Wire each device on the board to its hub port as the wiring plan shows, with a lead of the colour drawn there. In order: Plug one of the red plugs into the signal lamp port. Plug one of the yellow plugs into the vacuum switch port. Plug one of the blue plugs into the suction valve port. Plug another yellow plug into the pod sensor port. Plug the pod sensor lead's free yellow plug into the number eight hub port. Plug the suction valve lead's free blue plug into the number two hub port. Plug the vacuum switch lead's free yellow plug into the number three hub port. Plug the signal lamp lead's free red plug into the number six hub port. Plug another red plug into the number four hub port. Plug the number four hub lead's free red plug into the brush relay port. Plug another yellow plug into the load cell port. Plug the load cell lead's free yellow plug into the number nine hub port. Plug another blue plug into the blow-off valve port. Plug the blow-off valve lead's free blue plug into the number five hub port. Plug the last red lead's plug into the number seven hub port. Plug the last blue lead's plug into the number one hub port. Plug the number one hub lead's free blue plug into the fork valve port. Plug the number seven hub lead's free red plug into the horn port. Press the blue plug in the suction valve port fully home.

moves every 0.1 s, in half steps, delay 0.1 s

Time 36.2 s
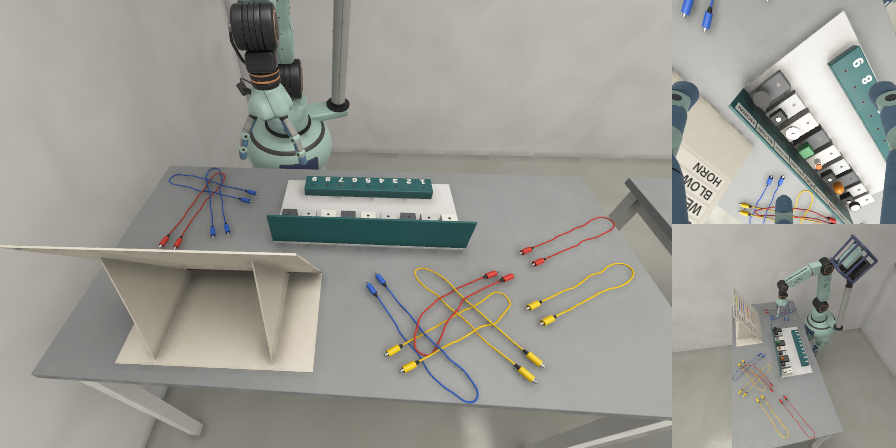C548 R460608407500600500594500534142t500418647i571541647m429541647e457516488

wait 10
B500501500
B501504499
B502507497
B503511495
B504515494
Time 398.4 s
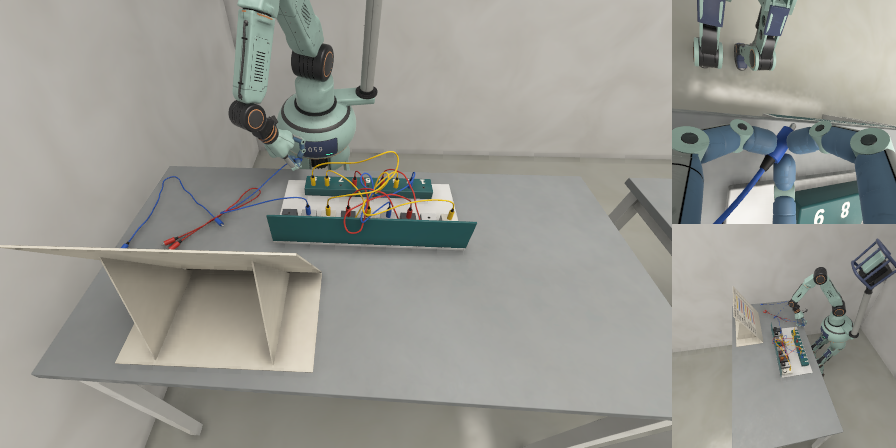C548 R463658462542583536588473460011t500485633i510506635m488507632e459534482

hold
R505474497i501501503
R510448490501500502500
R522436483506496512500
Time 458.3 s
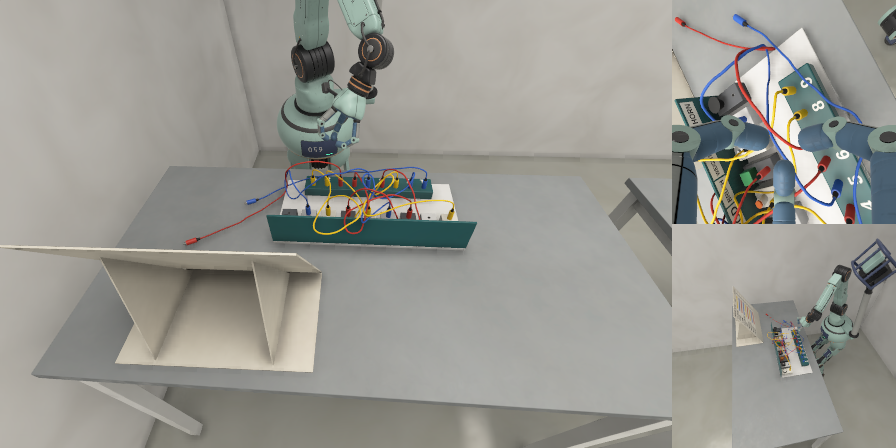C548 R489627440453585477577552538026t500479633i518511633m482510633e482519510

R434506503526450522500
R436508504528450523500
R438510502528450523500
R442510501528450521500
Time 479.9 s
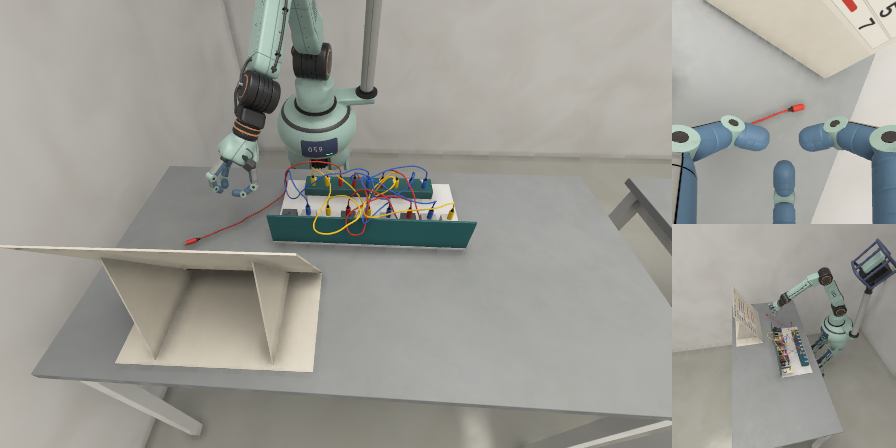C548 R424632393456582464411461522027t500479633i518511632m482511633e468531484

R422566492485540494500
R436574493488532497500
R454572495492520498500
R472562496
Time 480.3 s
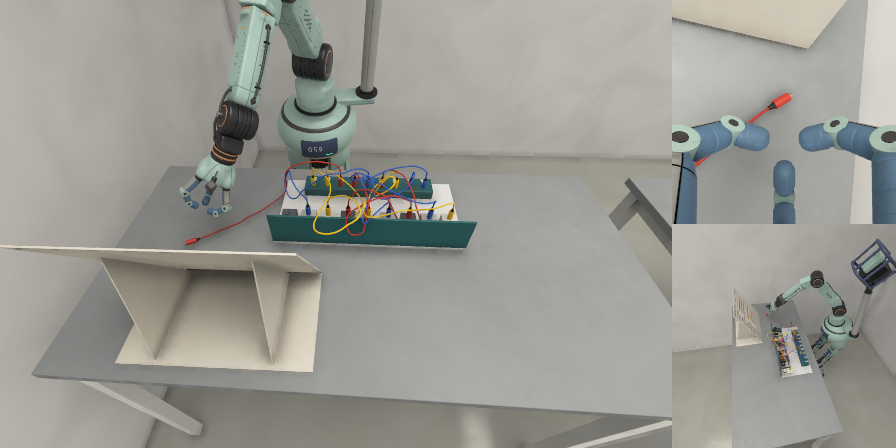C548 R406646392449581470420469552027t500479633i518511632m482511633e460540473

R488544497
R497520497
hold
hold
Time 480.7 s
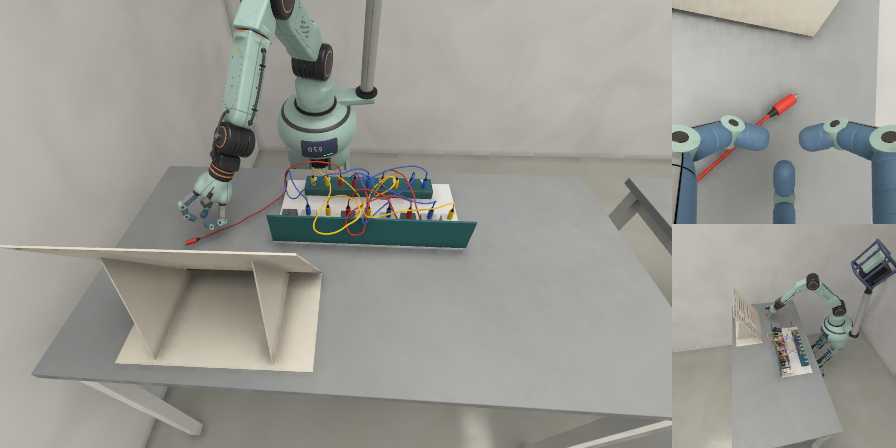C548 R402656391449580470422470555027t500479633i518511632m482511633e457546468

hold
R486512489500506500500
R470524477500510500500
R466530472500512500500
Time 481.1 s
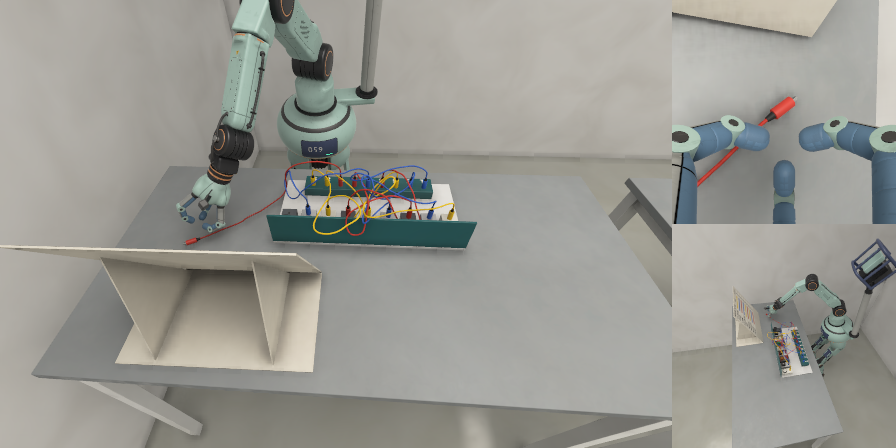C548 R400658390448580472423470557027t500479633i518511632m482511633e456547467

R467528474500512500500
R473532482
R482536490
R491530496
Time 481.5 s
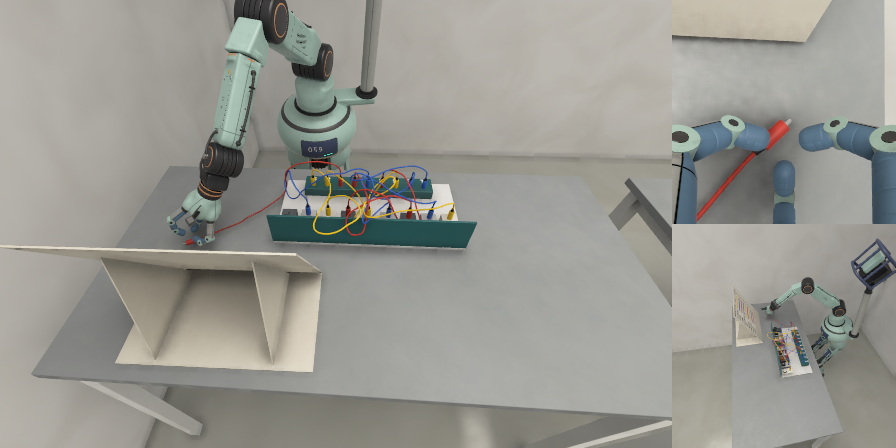C548 R394666385446581475427470562027t500479633i518511632m482511633e452557460

R496522499
R500516500
R500514500
hold
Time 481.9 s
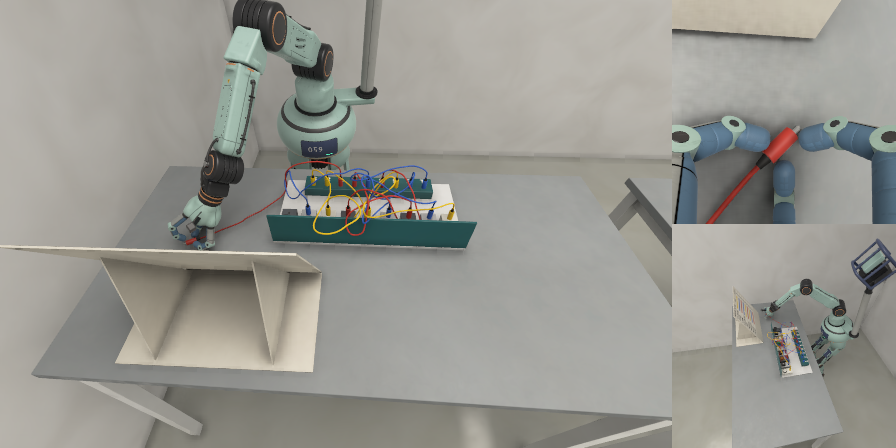C548 R393669385446580475427471562026t500480632i518511632m482511633e451559459

hold
Rt500504501i496497500m503497500
hold
Rt500504500m504497500
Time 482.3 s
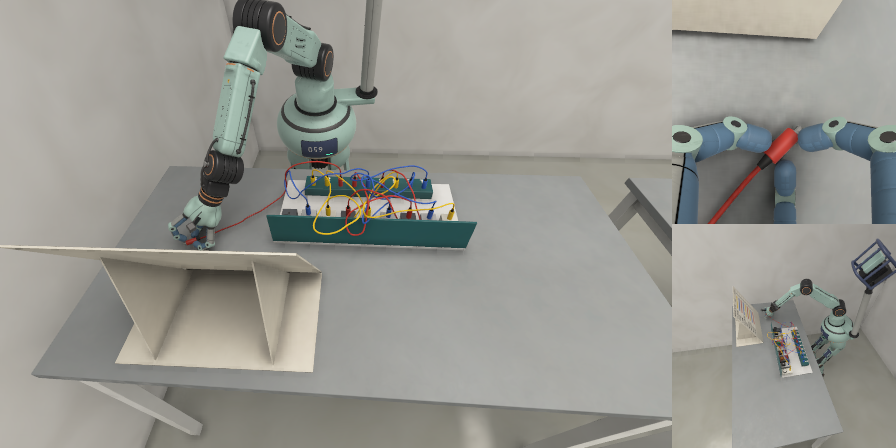C548 R393669384447581475427471562022t500482632i517510632m484511632e451559459

Rt500504500i496498500m504497500
Ri496498500m503497500
Rt500501500i496498500m501498500
Rt500499500i499500500
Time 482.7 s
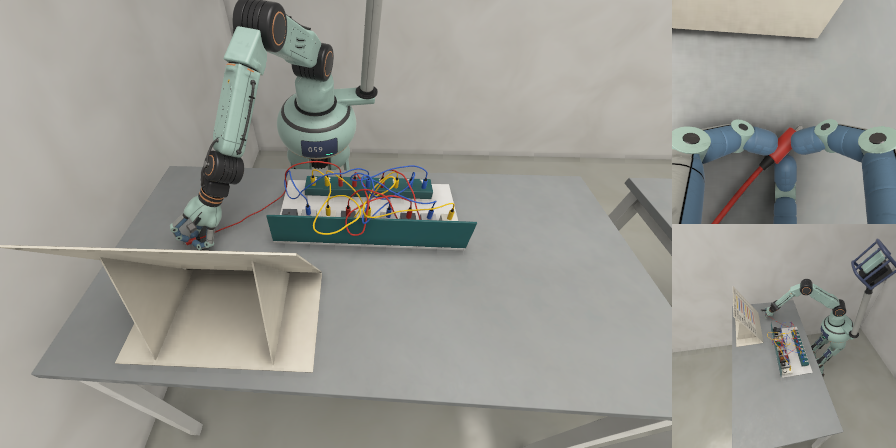C548 R393669385446581475427471562014t500486632i513507633m487509633e451560459

Rt500502499i497498498m503497498
Rt500503498i496498497m504497497
hold
R500500500m504496497
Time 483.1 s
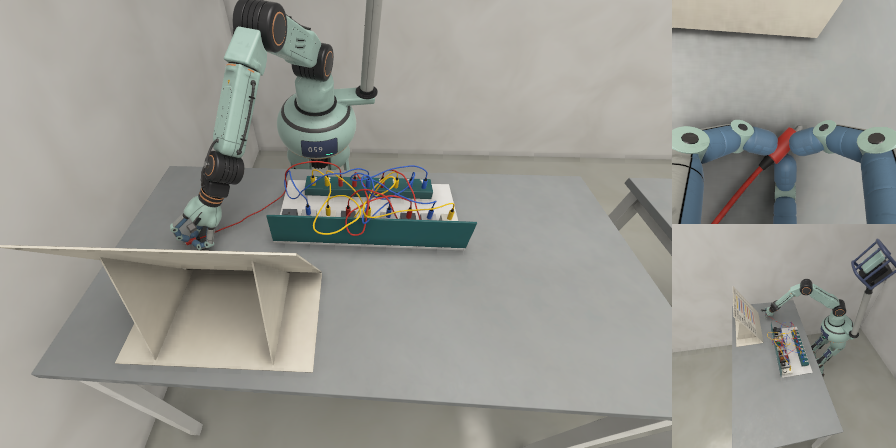C548 R393669385446580475427471562012t500485632i511507631m488508632e451560459

R500492500t500504498i497498499m505496496
R498478500m506495496
R500466500m505495496
R500456500
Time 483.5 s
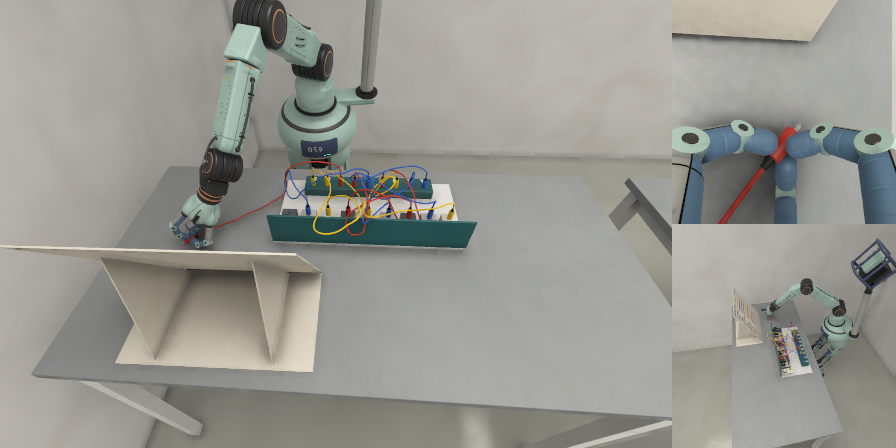C548 R393666385446580475427470562010t500486632i509505630m489509632e451558460

R500454500t500505497i499500500m505494496
R500470500i500500501
hold
hold
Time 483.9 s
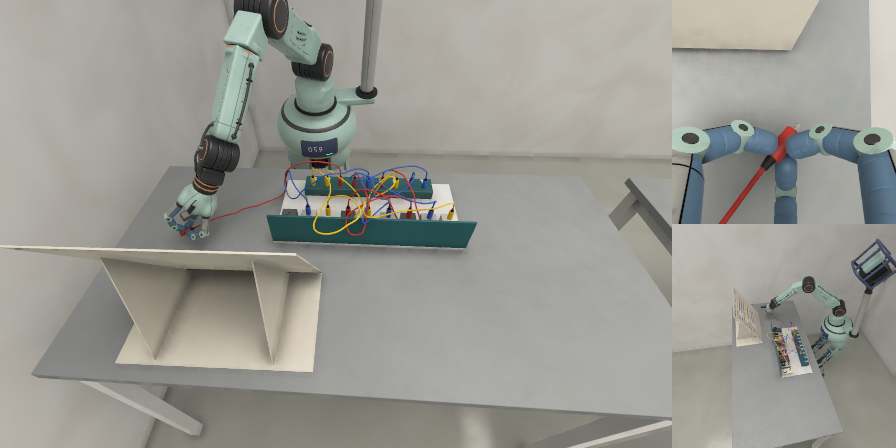C548 R393659385446580475427470562010t500486632i509505630m489509632e452554463

R500500500
Ri505503502m504493495
Ri502501503
Ri497499501
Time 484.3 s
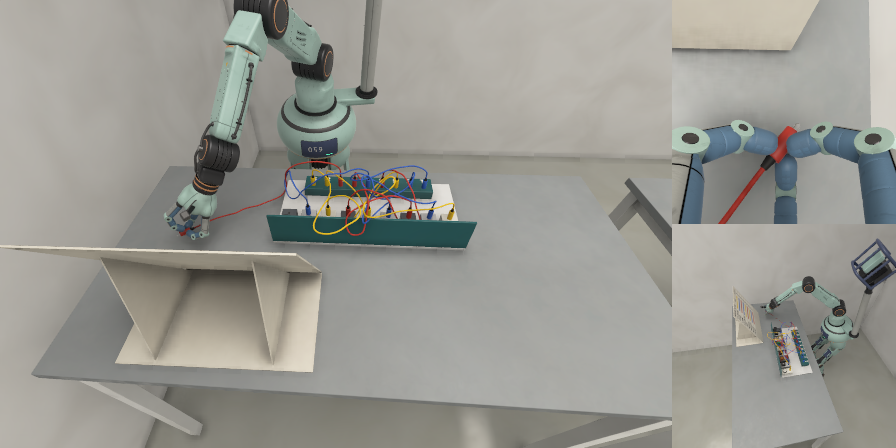C548 R393658385446580475427470562012t500486632i512507632m489508632e452554463

Ri497499501
hold
Ri497498501m505494495
Rm506494495
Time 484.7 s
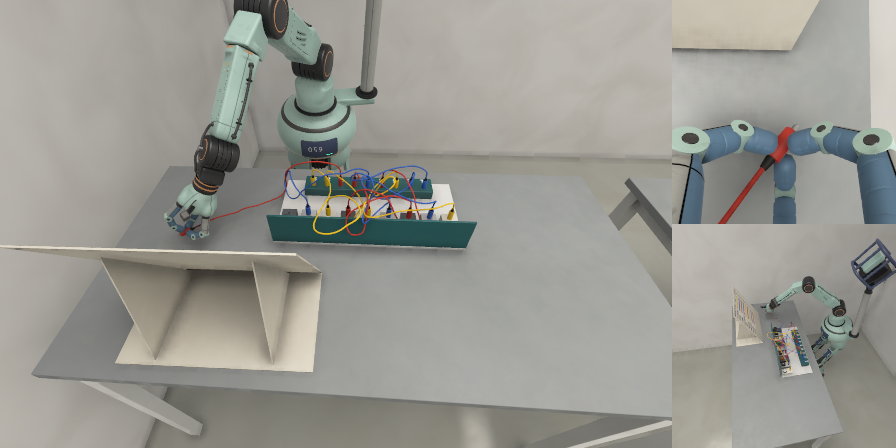C548 R393659385446580475427470562011t500486632i510506634m488508632e452554463

hold
hold
hold
R506478508502498500500i503501503
